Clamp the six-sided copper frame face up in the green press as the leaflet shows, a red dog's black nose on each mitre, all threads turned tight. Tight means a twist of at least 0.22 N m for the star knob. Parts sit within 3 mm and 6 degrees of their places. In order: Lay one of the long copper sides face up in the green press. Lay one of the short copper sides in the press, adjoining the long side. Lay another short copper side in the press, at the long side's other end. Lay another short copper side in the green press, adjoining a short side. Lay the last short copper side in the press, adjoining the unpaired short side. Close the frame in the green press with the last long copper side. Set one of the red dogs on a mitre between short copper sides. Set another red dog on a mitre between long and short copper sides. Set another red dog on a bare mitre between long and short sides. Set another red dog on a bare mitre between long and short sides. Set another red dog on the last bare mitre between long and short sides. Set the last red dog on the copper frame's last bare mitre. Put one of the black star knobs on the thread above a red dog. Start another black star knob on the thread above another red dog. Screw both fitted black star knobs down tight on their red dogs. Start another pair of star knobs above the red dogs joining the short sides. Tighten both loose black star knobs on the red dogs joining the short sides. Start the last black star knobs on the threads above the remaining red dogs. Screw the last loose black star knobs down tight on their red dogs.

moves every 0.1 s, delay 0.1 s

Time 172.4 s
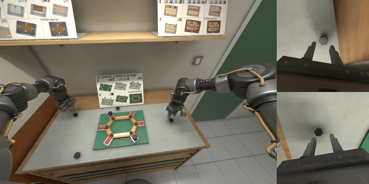C541 R560657352500600500412500453043e593550315 L362662364500600500534500594043e371568308

R505525503500492500500 L499514500
R500521500 L499507500500500500500
R500514499
R500506500
R500503500
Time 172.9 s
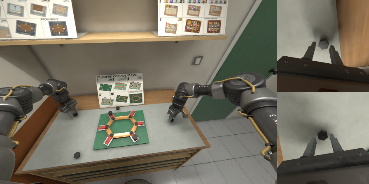C541 R563666354500600500418500443043e594559315 L362667364500600500533500594043e373572309

L501499500
hold
hold
R500500500 L500501500
R501503500 L500502500500502500500
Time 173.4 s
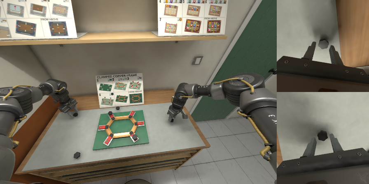C541 R563667354500600500418500443043e594560315 L362667364500600500533500594043e373572309

R501505500e502509500 L500504501500504500500
R500506500e502511500 L500505502500504500500
R500505500e502510500 L500506501500503500500
R500506499 L500506500
R500505500 L499505500
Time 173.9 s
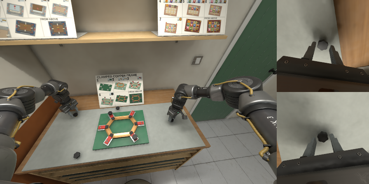C541 R563669354500600500418500443043e595564315 L362669364500600500538500592043e375574310

R500506500 L500506500
R500505500 L500506500
R500505500 L501506500
R500504500 L500504500
R500503500
